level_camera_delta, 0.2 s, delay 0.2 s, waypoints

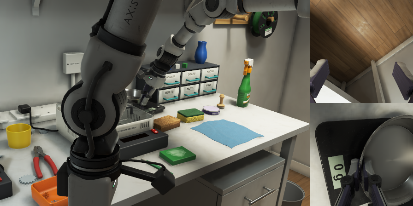R -19 428 1316, -38 92 6, -67 -33 66, 5. L -62 353 390, 0 100 0, -8 0 -100, 96. Camera 477, 2 31 95, 100 -7 0

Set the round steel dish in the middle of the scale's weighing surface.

R500503501500500500495 L501500499500500500500
